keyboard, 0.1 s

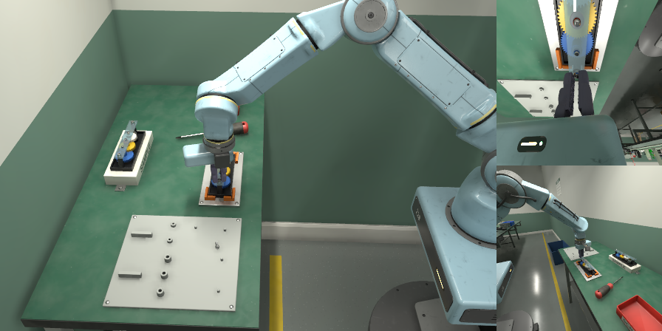R -62 678 764, 0 100 0, 98 0 21, 8. Base. Camera 741, 0 65 76, 100 0 0

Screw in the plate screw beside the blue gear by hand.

> s1 e12 x8
